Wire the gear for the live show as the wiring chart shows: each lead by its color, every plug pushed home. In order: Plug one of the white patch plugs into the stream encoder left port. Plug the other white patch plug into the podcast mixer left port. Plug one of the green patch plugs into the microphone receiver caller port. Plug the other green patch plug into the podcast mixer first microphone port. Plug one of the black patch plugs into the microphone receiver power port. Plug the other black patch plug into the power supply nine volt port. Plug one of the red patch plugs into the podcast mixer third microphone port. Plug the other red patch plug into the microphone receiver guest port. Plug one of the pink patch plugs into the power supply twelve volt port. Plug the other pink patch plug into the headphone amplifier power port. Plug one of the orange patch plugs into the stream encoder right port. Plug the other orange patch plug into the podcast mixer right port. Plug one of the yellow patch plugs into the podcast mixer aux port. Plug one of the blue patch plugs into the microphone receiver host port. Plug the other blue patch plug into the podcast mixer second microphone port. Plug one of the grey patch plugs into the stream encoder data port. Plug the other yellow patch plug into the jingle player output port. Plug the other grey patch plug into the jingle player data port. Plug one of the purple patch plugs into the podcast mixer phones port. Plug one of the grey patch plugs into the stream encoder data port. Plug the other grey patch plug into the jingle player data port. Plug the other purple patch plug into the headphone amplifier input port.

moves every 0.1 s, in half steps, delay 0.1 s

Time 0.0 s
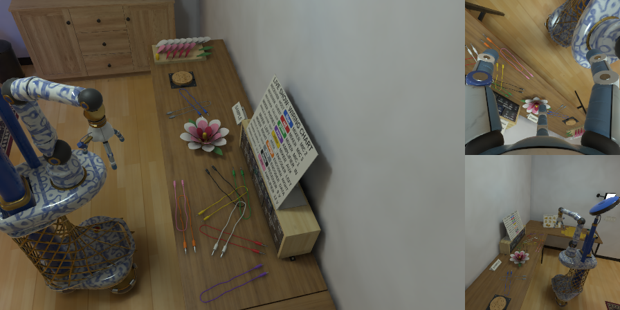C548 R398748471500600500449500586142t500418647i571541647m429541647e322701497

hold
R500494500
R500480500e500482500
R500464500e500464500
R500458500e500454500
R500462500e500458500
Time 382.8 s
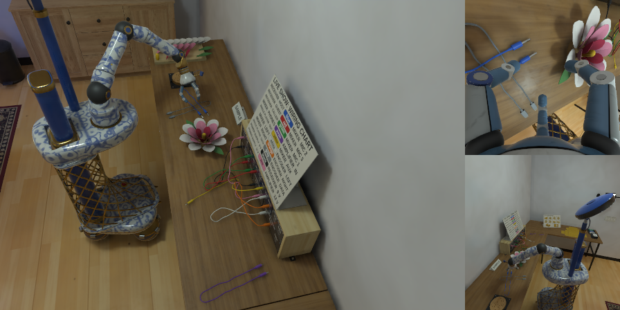C548 R464826659534582455456471415081t500451647i542524647m458524647e379731660

R501558543500518500500e514580538
R514562503503510501500e515564524
R515552485503504501500e514540512
R513530484
R506514489
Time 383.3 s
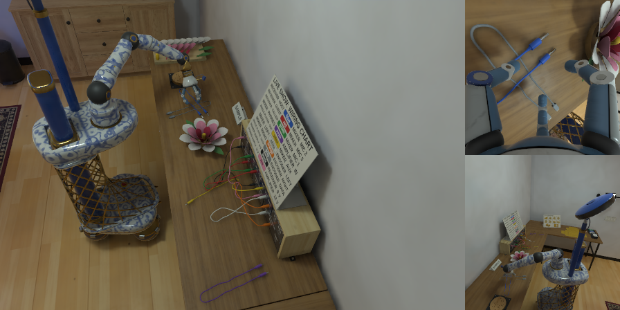C548 R466839662529583452448471419081t500451647i542524647m458524647e383745666

hold
hold
hold
hold
R504500490497498503500
R510500476494498507500
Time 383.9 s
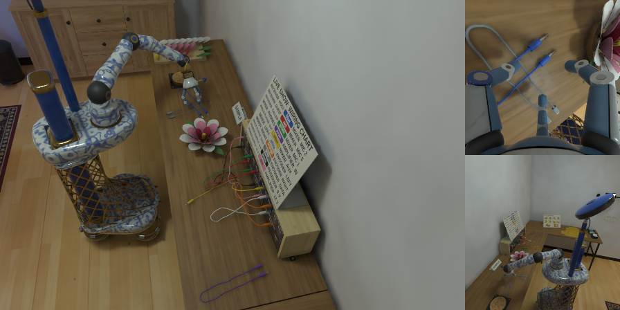C548 R466840661529583452449471419081t500451647i542524647m458524647e383745666

R514500461490496513500
R517500452488496518500
R520506448488496518500
R518512455489496515500
R510520472
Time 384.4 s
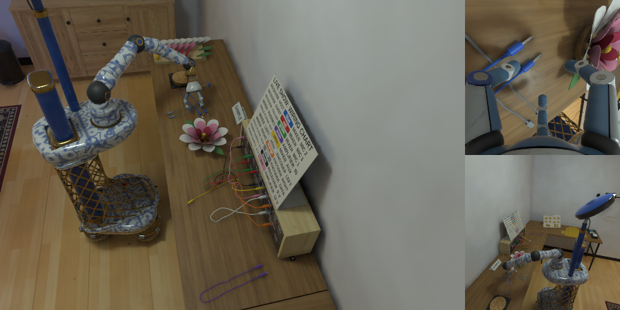C548 R470841650520581445457457421081t500451647i542524647m458524647e392747662

R504522490497498503500
R499514498
R500506500
hold
hold
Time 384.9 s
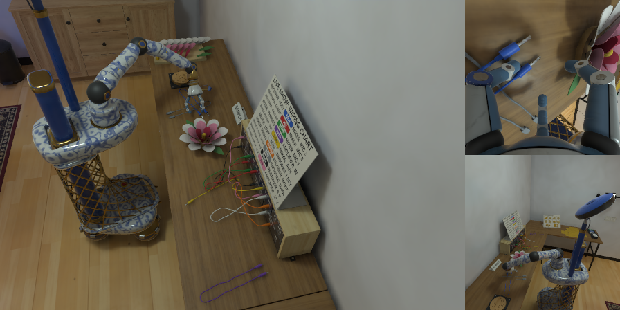C548 R471844648519581444458455421081t500451647i542524647m458524647e394750662

hold
R500504500
R500508500
R500512500
R500512500
R500512500
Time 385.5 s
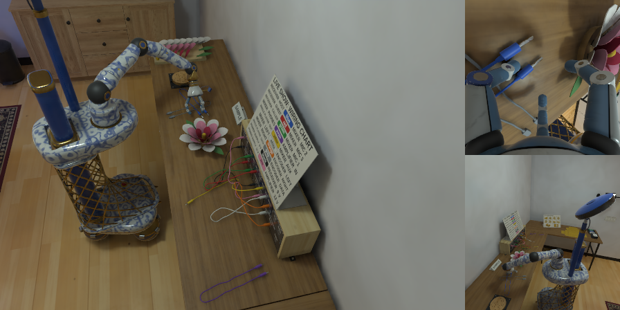C548 R471847648519581444458455421081t500451647i542524647m458524647e394751663

R500510500
R500500500
hold
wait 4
R508498508
R517498515501502502500
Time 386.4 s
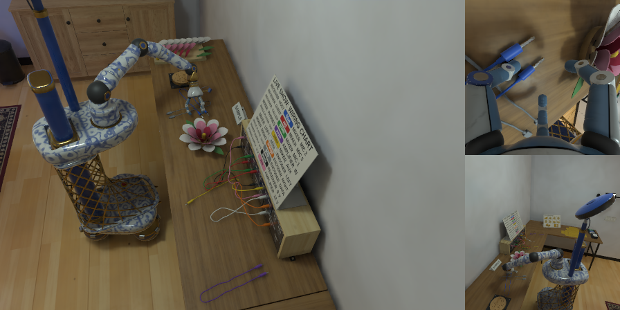C548 R471847648519581444458455421080t500452646i542524647m458524647e394752663

R525500518
R527500517
R524500516
R521500513
R512500508
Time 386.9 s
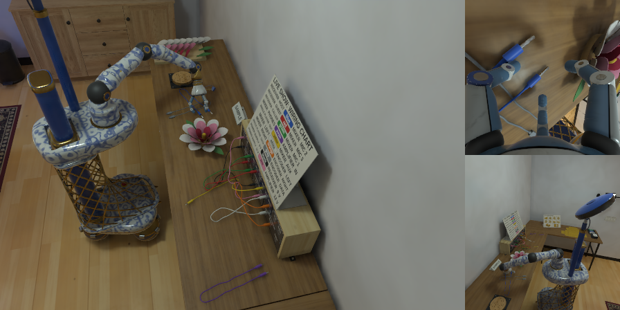C548 R477847653517581444458455422080t500452646i542524647m458524647e400758661

hold
hold
hold
hold
R494496500504498494500t500503500i498499500m502498500
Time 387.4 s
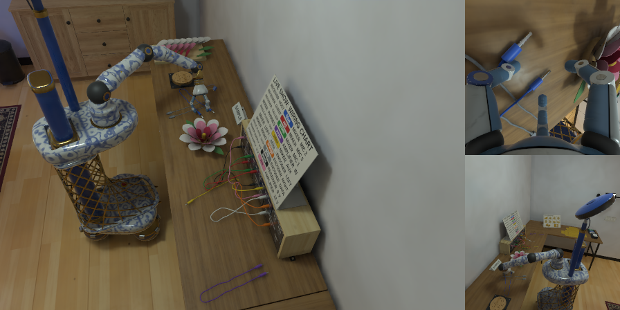C548 R478847654518581444458455421080t500452646i542524647m458524647e400758661

R487492499506498489500t500508495i493496495m507496495
R480490500508500488500t500512491i490494491m510494491
R480490498508500488500t500512489i489494489m511494488
R482496499508500488500t500512491i489494491m510494491
R484500498507500491500i490494494m510494494
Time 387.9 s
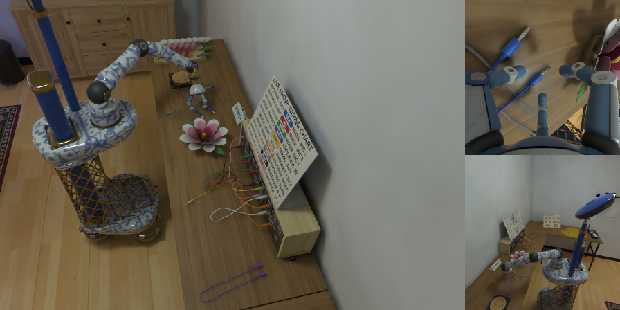C548 R474845654526582449455464419052t500466636i530517637m471517636e392750663

R487504499505498491500i491495497m509495498
R488506498504498494500t500502499m505497499
R489506500504500494500t500503500m503498500
R491508499504500494500t500506500i498499500m502499500
R495512498t500501499i496497498m505497498
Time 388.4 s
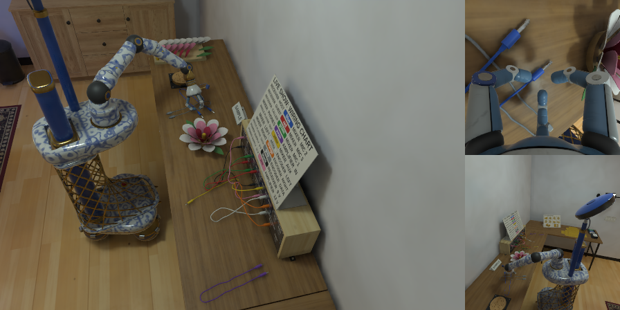C548 R471847653532583453453471417032t500474633i520512632m480511633e387748665

R497514499t500502500i499500500m501500500
R500514500t500502498i497498498m503498498
R498514501t500506497i494496496m506496496
R498514501t500501500i501501501m498501501
R500514500i503502502m497502502
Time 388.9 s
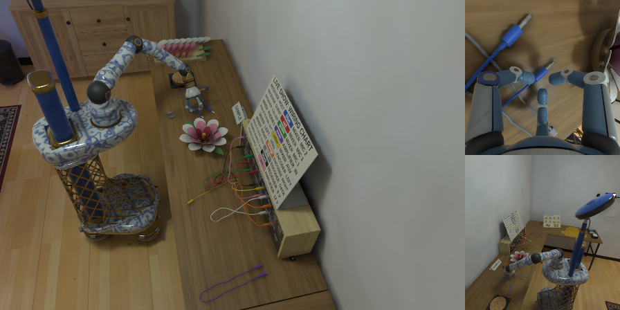C548 R471850653533582454453472417020t500480631i515508630m485508630e387750666

hold
R500502500
hold
hold
R500502500
R500506500
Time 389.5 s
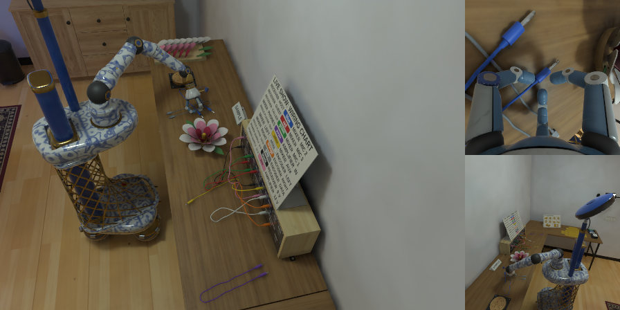C548 R471852653533582454453472416027t500478632i519511632m481511632e387751666

R500508500
R500508500
R500508500
R500510500
R499510498
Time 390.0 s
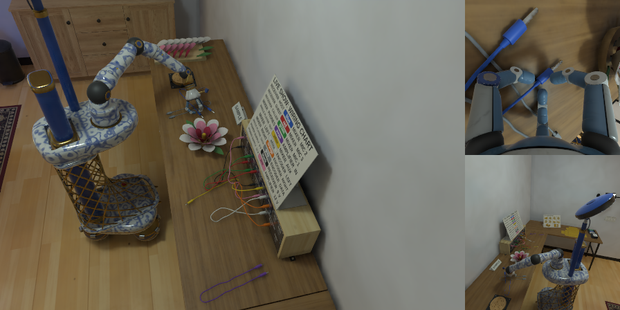C548 R471854654533582454453472416027t500478632i519511632m482511632e388753666

R500500500
hold
Rt500500501
R499500498m499500500
Rt500500501
hold
Rt500503500i498499500m502499500
R499504498t500506499i496498500m504498500
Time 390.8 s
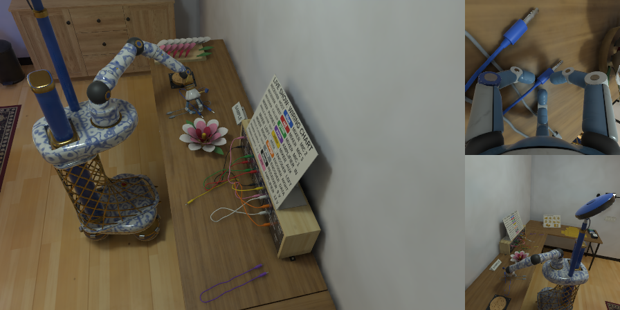C548 R471854654533583454453472416027t500478633i519511632m481511632e388752666

R499506498
R499508498t500504500i496498500m504498500
Rt500503500i496498500m504497500
R501508497t500503500i496497500
R501508497t500504500i501500500m503497500
